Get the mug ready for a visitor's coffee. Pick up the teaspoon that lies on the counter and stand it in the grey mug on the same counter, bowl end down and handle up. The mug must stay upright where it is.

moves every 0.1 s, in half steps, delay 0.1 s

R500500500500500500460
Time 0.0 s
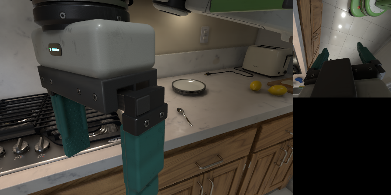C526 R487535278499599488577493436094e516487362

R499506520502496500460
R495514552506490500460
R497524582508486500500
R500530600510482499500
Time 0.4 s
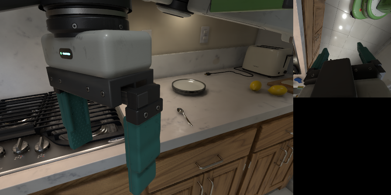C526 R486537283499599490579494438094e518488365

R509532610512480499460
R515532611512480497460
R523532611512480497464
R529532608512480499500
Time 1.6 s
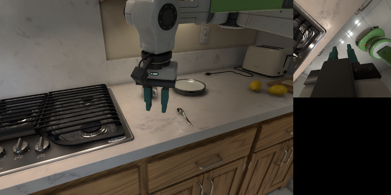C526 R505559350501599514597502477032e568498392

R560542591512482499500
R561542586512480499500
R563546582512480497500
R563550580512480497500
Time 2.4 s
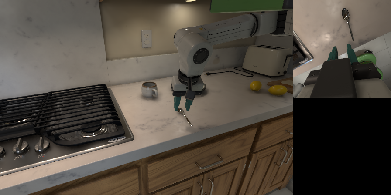C526 R531580385496596529600502507032e609503390

R546564539512480499500
R531556524510484499500e535528486
R519538513506490500500
hold
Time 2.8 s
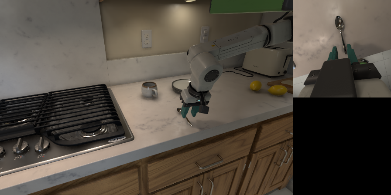C526 R540593392492593536598501520032e620508386

R502502500
hold
R500500500
hold
R500502500500498500500
R500506502500496500493
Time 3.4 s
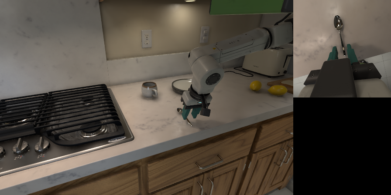C526 R540594393492593536598500521032e621509386

R500510502
R500510500502498500500
R500510500502498500500
R502510500500498498500
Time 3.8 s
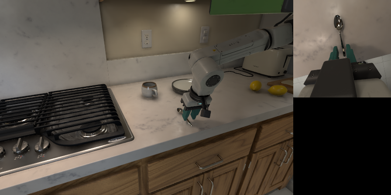C526 R540596393491593537597500523025e621510386

R502510500
R500510500
R500510500
R500510500
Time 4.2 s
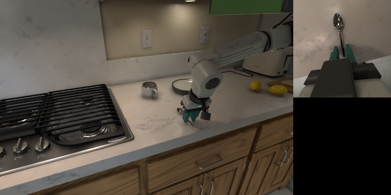C526 R540598393492593536597499524025e620511386

R500508500
R500508500
R500510500
R500500500
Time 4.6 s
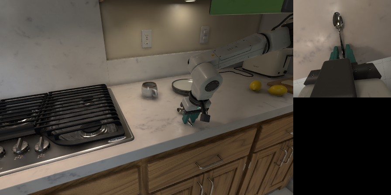C526 R540600393492593536597499524025e620512386

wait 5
R500500500500500500475
hold
hold
hold
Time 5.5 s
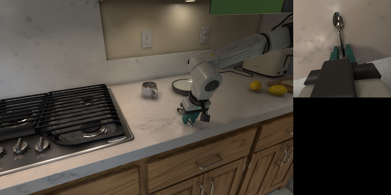C526 R540600393492593536597499524025e620512386

hold
hold
hold
hold
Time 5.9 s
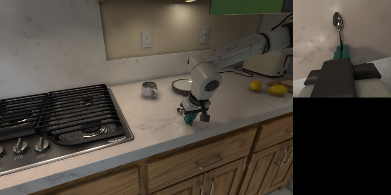C526 R540600393492593536597499524008e620512386

R502498498
R500488498
R500476500
R500462500
R500454500
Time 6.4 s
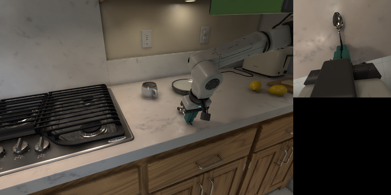C526 R540598393492593536597499524008e620511386

R500452500
R498458500
R500474500
hold
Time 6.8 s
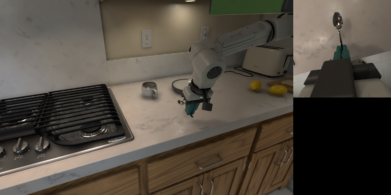C526 R540589393492593536597499524008e621504385

hold
hold
R491492511496506506500
R481482521493516514500
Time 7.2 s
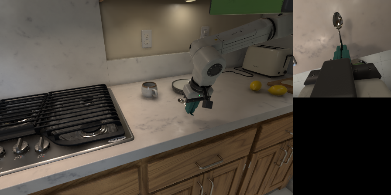C526 R540587393491593536597500523008e621503385

R472476532489522519500
R468472536487526521500
R464470540487526521500
R464470542487526523500e504522500
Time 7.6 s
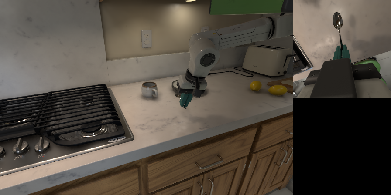C526 R534582400485594530599514506008e623505385

R461472544487526523500e496528500
R461472544485528523500
R459470547487528523500
R461472546487526521500
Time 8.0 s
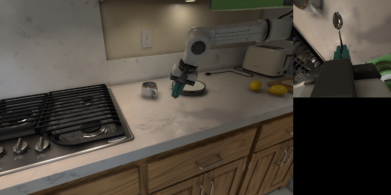C526 R526576409475594525595529485008e622509385

R461470548487526521500
R459470549487526523500
R457472549487528523500
R459474549487528523500
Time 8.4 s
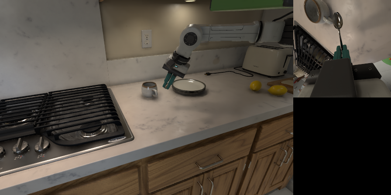C526 R518570419465591521584540465008e619513386

R459474549487528523500
R461474548487526523500
R459476549487526521500
R461476548487528521500
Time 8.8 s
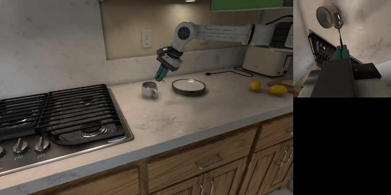C526 R509565429455587520568548445008e613516388

R463480546487528521500
R465480544487528523500
R464482542487526523500
R466484542487526523500
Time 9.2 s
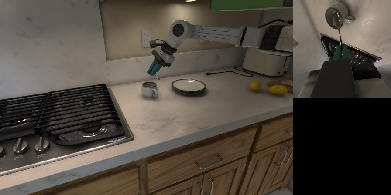C526 R501561439447582521548550428008e607519390

R466486540487528523500
R470488538487528521500
R472490534489526519500
R478494529489524519500
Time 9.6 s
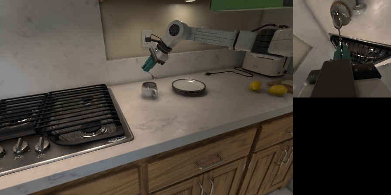C526 R495558446440576524528549417008e601522390

R481494523491520517500
R487496517493514512500
R492498508496508506500
R498500502
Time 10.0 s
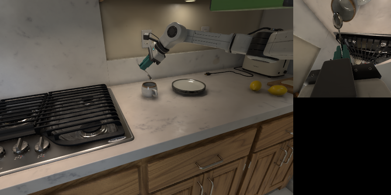C526 R491557452435570528510545411008e598525391

hold
hold
R500522500
R500544500
R500566500
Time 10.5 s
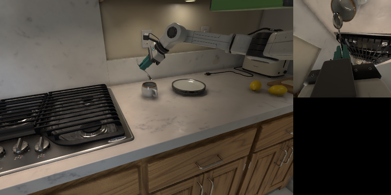C526 R491559452435570529509545411008e598526390

R502570500
R502566500
R502554500
R500538500
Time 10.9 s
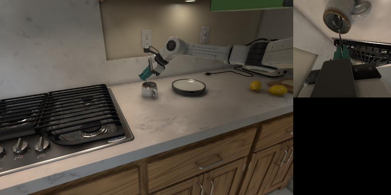C526 R491571452435570528509544411008e597533388

R500524498500502500516
R500510498
R500502500500500500500
hold
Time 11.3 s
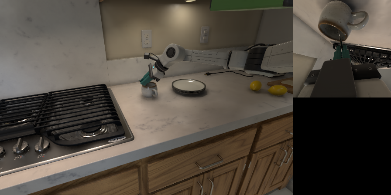C526 R491578452435570529508545411008e597536387

hold
hold
hold
hold
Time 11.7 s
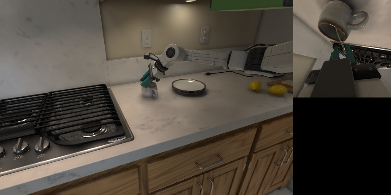C526 R491579452435570529509544411024e597537387

R514474493500500500504
R527446484500500500521
R539420478
R538414474
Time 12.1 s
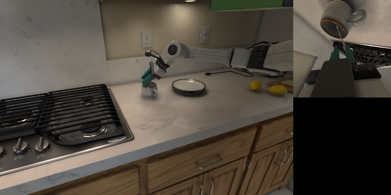C526 R494573451435570529509545411024e600534388

R538414474
R535420474
R527434476
R519448483
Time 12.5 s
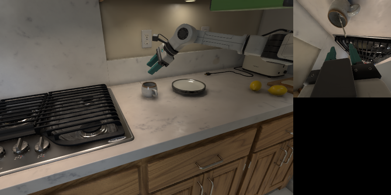C526 R501556445435570529508545411045e611525387

R511470489
hold
hold
hold
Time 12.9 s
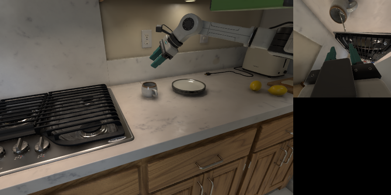C526 R504549443435570529509545411045e614521387

hold
hold
hold
hold
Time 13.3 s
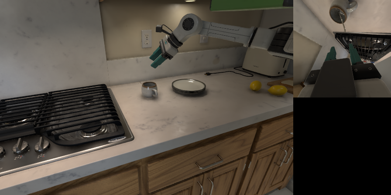C526 R504549443435570529509544411045e614521387

hold
hold
R500498500
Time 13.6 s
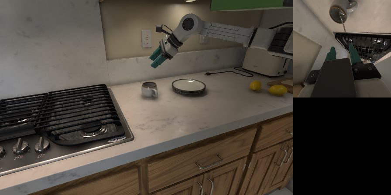C526 R504549443435570529509544411045e614521387

done
